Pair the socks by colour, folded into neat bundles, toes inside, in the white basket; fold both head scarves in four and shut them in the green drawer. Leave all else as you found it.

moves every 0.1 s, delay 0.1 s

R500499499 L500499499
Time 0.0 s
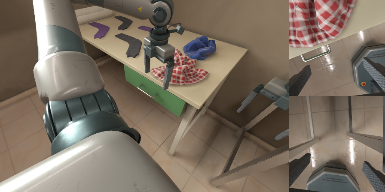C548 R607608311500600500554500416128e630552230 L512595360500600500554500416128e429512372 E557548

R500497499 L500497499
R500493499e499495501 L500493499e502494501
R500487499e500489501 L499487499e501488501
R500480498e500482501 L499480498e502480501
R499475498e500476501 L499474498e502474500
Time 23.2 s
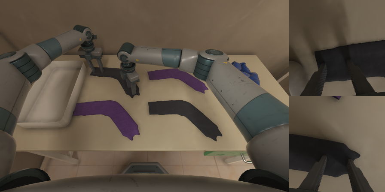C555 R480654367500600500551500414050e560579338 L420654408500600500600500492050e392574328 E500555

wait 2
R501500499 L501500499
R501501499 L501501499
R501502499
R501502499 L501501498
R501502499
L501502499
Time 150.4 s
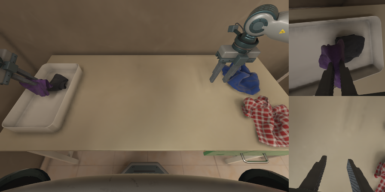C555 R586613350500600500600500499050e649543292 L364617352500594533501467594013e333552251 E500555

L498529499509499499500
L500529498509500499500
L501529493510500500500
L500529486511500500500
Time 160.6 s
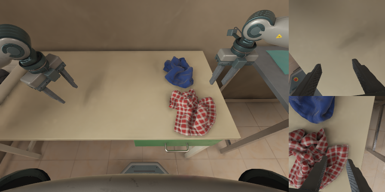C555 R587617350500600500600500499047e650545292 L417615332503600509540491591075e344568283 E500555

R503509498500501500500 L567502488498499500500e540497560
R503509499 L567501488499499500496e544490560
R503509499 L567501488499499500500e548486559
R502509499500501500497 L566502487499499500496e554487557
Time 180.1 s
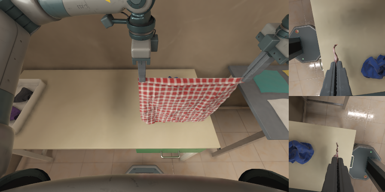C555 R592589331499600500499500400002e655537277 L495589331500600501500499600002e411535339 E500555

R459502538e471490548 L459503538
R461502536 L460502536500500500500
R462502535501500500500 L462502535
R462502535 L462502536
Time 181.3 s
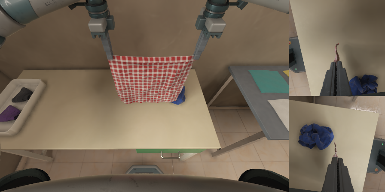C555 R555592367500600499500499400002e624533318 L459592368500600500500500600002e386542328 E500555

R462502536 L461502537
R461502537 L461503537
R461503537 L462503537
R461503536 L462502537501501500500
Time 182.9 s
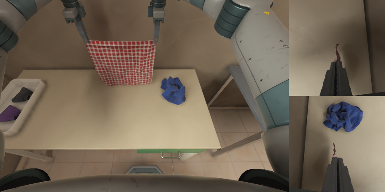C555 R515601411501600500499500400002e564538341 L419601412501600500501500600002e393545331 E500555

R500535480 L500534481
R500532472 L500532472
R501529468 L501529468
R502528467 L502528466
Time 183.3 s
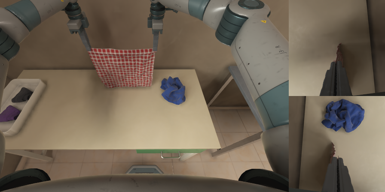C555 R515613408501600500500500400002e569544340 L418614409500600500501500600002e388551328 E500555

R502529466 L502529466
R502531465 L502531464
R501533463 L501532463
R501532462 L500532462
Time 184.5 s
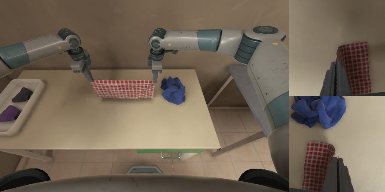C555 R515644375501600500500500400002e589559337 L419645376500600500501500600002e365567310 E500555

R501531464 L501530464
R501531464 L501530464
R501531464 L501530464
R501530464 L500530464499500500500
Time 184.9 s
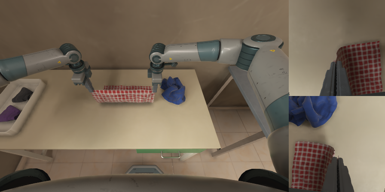C555 R515655364501600500500500400002e592565336 L419655365500600500501500600002e360572304 E500555

R501530464 L501530464
R502530464 L501530464
R501530464 L501530464
R501530464 L501529464
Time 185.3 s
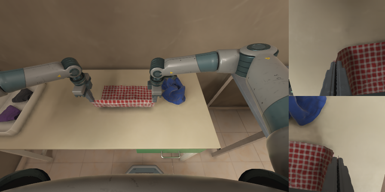C555 R515665353501600500500500400002e593572334 L418665353500600500501500600002e357576298 E500555

R501530464 L501529464
R501530464 L501530463
R501531463 L501530463
R501531463e499523493 L500530463e495511487
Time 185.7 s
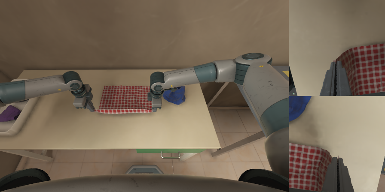C555 R515675342501600500500500400002e594579332 L418675342500600500501500600002e354580293 E500555

R501531463e499524492 L501530463
R501531463e498524492 L501531463
R501531463 L501530463
R501531463 L501530463
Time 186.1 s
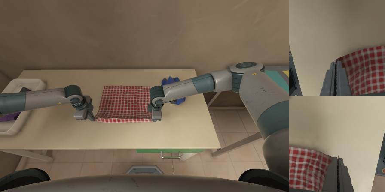C555 R515685330501600500499500400002e594587329 L418685331500600500501500600002e353584288 E500555

R501528464 L500527464
R501526465 L501525465
R501523466 L500523466
R501522467 L501522467
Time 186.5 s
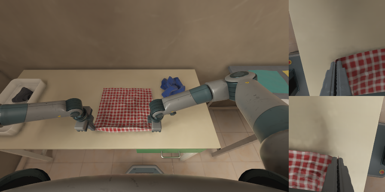C555 R515695319501600500500500400002e593596326 L418695319500600499501501600002e352588284 E500555

R501520470 L501520469
R501518473 L501517473
R500512481 L501511481
L501506489
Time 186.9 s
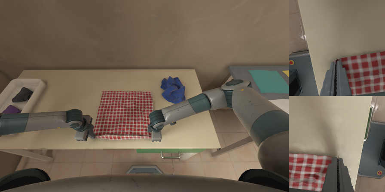C555 R515701310501600500500500400002e592603322 L418701311500600499501501600002e351592279 E500555

hold
hold
hold
hold
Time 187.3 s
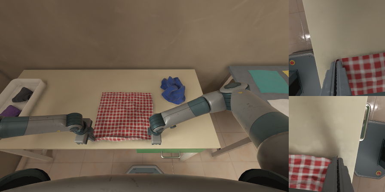C555 R515703307501600500500500400002e592605321 L418704307501600499501501600002e351593278 E500555

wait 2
R503500499 L502499499
hold
R503500499
hold
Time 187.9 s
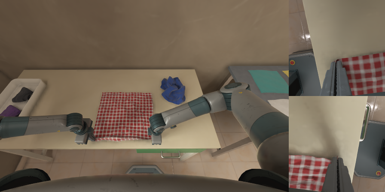C555 R515703307501600500500500400002e592605321 L419704307501600499501501600002e351593278 E500555

hold
hold
R501499497500500501510 L501498498501500500510
R501498496500500501518 L501498496501500501518
R501498495 L501497495
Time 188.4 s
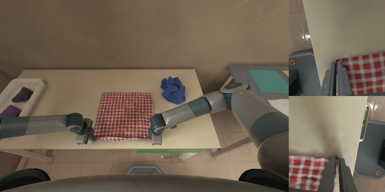C555 R515703306500600500500500400020e593605321 L419703307501600500501500600018e351593278 E500555

R501496495500500501507e500496502 L501496495500499501507
R501489496 L501488495500499500500
R501480497500500500507 L501479496500500500507
R501473497 L501472497
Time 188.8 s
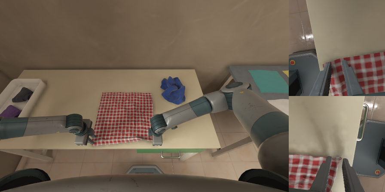C555 R515702305499600500500500400034e593604321 L419702306500600500500500600034e351593278 E500555

R501471499500500500503 L501470500500500500503
R500474510 L501474511e497486507
R499480523500500500504 L501479523500500500504e501488513
R497484534 L501484533e505491518
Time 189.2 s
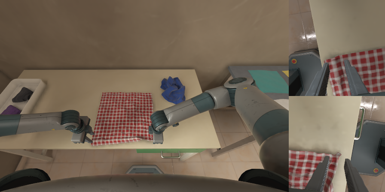C555 R515693306499600500500500400041e594600323 L419693307500600500500500600041e348589277 E500555

R497486538500500500503 L500486537500500500503
R496486539 L500486539
R497487538 L501487539
R497493542 L501493541
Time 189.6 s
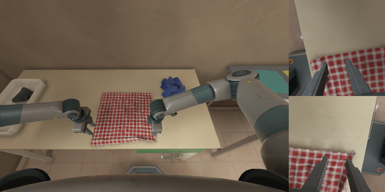C555 R514689318500600500500500400044e594593326 L419689319500600500501500600044e350586282 E500555

R497501545 L501500546
R496506549e489491508 L501505549
R497508551 L501508551
R496509551 L501508551
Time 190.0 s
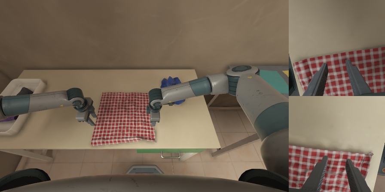C555 R513689333500600500500500400044e592590329 L419689334500600500501500600044e354586289 E500555

R497508548 L501508548e522505527
R498506534 L501505534
L501502518
R500500506
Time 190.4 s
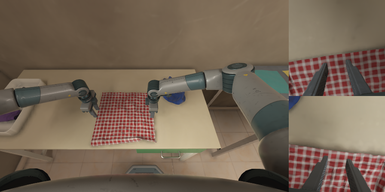C555 R512692347500600499500499400044e588588330 L419692348500600499500501600044e360588296 E500555

hold
hold
hold
R501507499 L500507499
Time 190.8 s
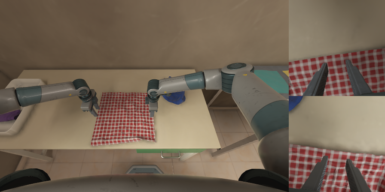C555 R511692348500600500500500400044e587588331 L419691349500600500501500600044e361588298 E500555

R502515498 L500515498
R502521497 L500521497
R502523497 L499523497
R502523497 L499523497
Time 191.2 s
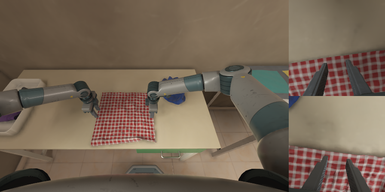C555 R512696348500600500500500400044e586591330 L418696349500600500501500600044e362590297 E500555

R501522497501501500500 L499522497
R501516498 L500515498
R501508498 L500508498
hold
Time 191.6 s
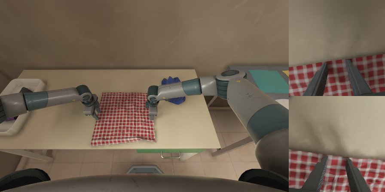C555 R512703347500600500499500400044e585595328 L418703348500600500500500600044e364593297 E500555

hold
L501499499
hold
R501500499
R501501499 L501500499
R501502499 L501501499
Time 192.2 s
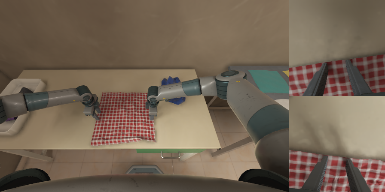C555 R512703348500600500499500400044e585596328 L418704348500600500501500600044e364594297 E500555

R501502499 L501502499
R501502499 L501503499
R501502499 L501503499
R500503499 L501503499
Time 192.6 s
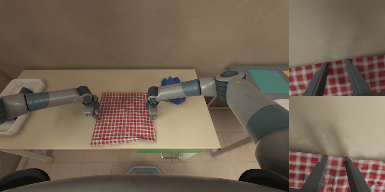C555 R512704348500600500499500400044e584596328 L418705348500600500500500600044e364594297 E500555

R500503499 L501502499
R501502499500500500493 L501502499500500501490
R501501499 L501502499500500501490
hold
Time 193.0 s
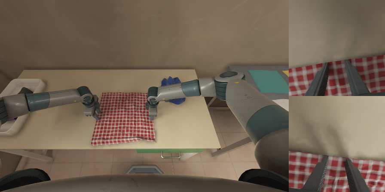C555 R512705348500600500499500400037e584597328 L418705349500600500501500600034e364595298 E500555

R501502499
hold
L500501499
hold
L500501499500500500503
hold
R501501499
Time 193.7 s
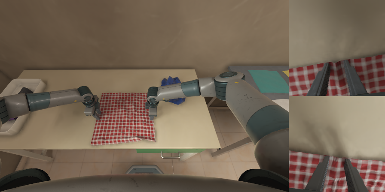C555 R512705348500600500499500400037e584597328 L418705349499600500501500600037e365595298 E500555

L501502499
hold
hold
R501502499 L500501499
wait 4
R501501499 L500502499
hold
R501502499
hold
L500501498
hold
hold
R501501499 L501502499
hold
hold
R501502499
hold
L500501498
hold
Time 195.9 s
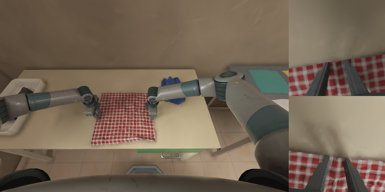C555 R512705348500600500499500400037e584597328 L418705349499600500501500600037e365595298 E500555

hold
L500502499
R501501499
hold
hold
R501502499
hold
hold
L501501498
hold
L500502499
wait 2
R501501499
hold
R501502499
L500501498
hold
R501502499500500500490 L500502499500500500490
R501502499500500500490 L501502499500500500490
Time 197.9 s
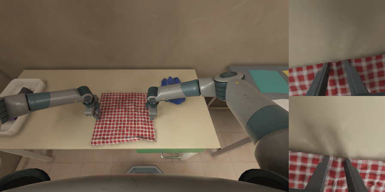C555 R512705348500600500499500400037e584597328 L418705349500600500501500600037e365595298 E500555

hold
R501501499
R501501499500500500493 L500501498500500500493
R501502499
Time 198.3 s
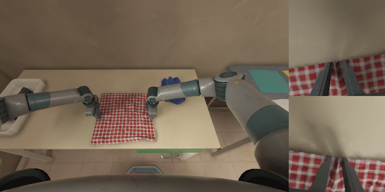C555 R512705348500600500499500400027e584597328 L418705349500600500501500600020e365595298 E500555

R501502499500500500490 L500502498
hold
L500502499500500500493
hold
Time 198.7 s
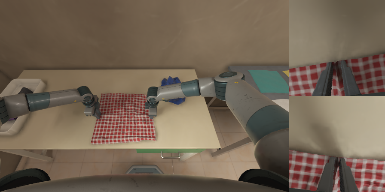C555 R512705348500600500499500400013e584597328 L418705349500600500501500600013e365595298 E500555

hold
hold
R502502499500500500495 L500501499500500500494
hold
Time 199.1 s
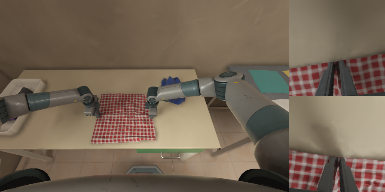C555 R512705348500600500499500400013e583597328 L418705349500600500501500600006e364595298 E500555

L500502498500500500503
hold
R501501499500500500495 L500502498500499501495
hold
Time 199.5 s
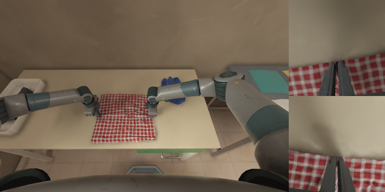C555 R512705348500600500499500400002e584597328 L418705349500600500501500600007e364595298 E500555

R501502500
L500501499500500500500
hold
L500502499
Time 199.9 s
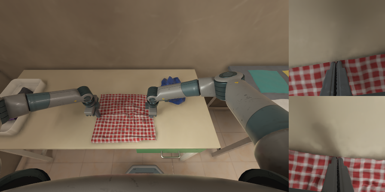C555 R512705348500600500499500400002e583597328 L418705349500600500500500600002e365595298 E500555

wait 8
R502495499 L501496499
R502489499 L501489499
R502484499 L501483499
R501479499 L501478498
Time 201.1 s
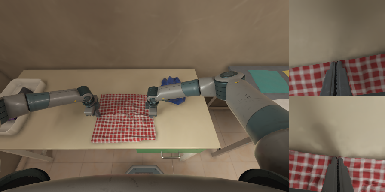C555 R512704348500600500499500400002e584596328 L418704348500600500500500600002e364595297 E500555

R501470499 L500470498
R501461499 L500461499
R502454499 L499454499
R502452499500500500500 L500451499
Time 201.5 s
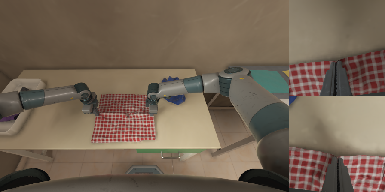C555 R512696348500600500499500400002e587591330 L418696348500600501500499600002e361590296 E500555

R502451499 L500450499
R502451498 L501451498
R504454496e510471506 L502454497
R506457494 L504457495
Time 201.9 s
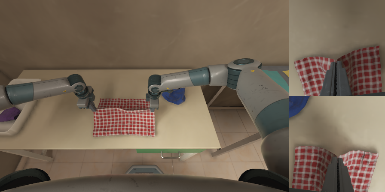C555 R512682347500600501499501400002e591583332 L417682348500600501500499600002e357583295 E500555

R507460493 L506460493
R507461493 L506461492
R507462493 L507461492e495481502
R507461493 L507461492
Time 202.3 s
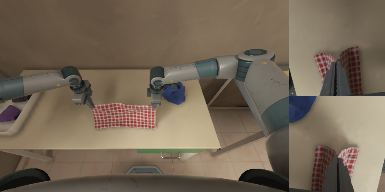C555 R514669346500600501499501400002e594574333 L418669347500600501500499600002e355578295 E500555

R507462492 L506461492
R509463492 L509463491
R519471488499500500500 L518471488499501500500
R530481483498499500500 L529481483498501500500
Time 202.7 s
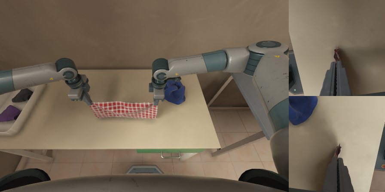C555 R516655344500600501499501400002e598567333 L421655344500600501500499600002e353572295 E500555

R539489480497500500500 L539488480497500500500
R543492479497500500500e538491482 L543492479496500500500
R544493478496500500500e539490480 L544493478
R544493478496500500500 L543493478497500500500
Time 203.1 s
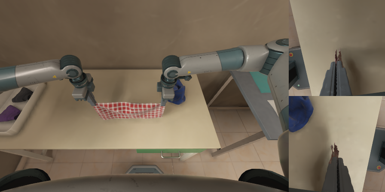C555 R526650339500600498499498400002e609564329 L431650339500600498501502600002e357572300 E500555

R543494477496500500500 L542493478497500500500
R543493478497500500500 L543493478496500500500
R543493478497500500500 L543493478496500500500
R543493478497500499500 L543493478496500500500
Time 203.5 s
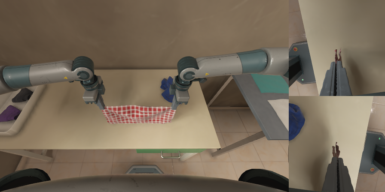C555 R540648332499600495499495400002e622561321 L444648332500600495501505600002e365575308 E500555

R543493478496500499500 L543493478497500500500e533505527
R543494478496500499500 L543493478497500500500
R543496480496500500500 L542496480497500500500
R543499482497500500500e532493465 L542498482497500499500
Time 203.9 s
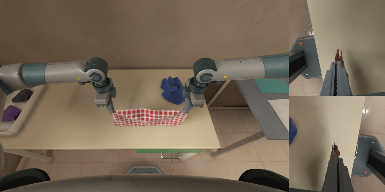C555 R554646325500600491499491400002e634559310 L458646326499600491501509600002e375577317 E500555

R543501484497500500500 L542501484497500499500
R542501485497500500500 L543502485497500499500
R542502486497500499500 L543502486497500500500
R542502486497500499500 L543502486497500500500
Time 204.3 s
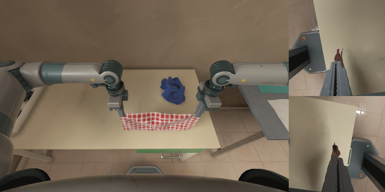C555 R568646320499599488499488401002e644557298 L472646321500599487501513599002e387580324 E500555

R543502486497500499500 L543502486497500500500
R543502486496500500500 L542502485497500500500
R542501485 L542502485497500499500
R542501485497500500500 L542502485497500499500
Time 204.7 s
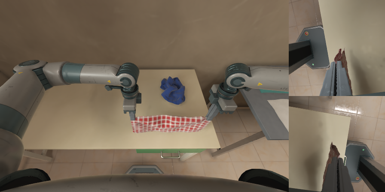C555 R581647316500599484499484401002e652557286 L486647316499599484501516599002e402584330 E500555

R542501486497500499500 L542502486497500499500
R540502487497500499500 L540502486497500500500
R528501490 L528501490
R515500494 L515500494
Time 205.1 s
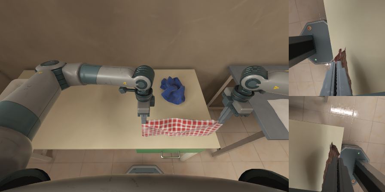C555 R594648312499598481499481402002e658556273 L498648313500598481501519598002e415587333 E500555

hold
hold
hold
hold
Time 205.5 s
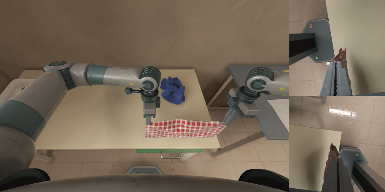C555 R599648311500598480499480402002e659556270 L503648311499598480501520598002e419588334 E500555

L500499498
hold
L498499498
hold
